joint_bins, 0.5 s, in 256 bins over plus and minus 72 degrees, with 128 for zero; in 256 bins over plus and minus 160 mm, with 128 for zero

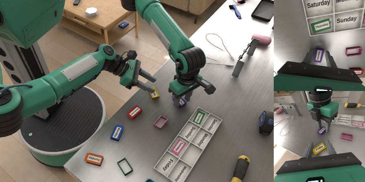R joints 86 33 -105 114 -159 63 89, 646 -46 64, 79 25 -56, 29 -96 -1, 44. L joints 87 -8 -100 31 -84 82 8, 767 -39 20, 0 1 -100, -51 -86 -1, 44. Torso joints 594. Camera 858 -608 727, -29 58 -76, 90 43 -1

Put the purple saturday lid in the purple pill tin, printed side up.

128 128 128 128 128 128 128 102 127 129 128 129 128 127 128 53 128
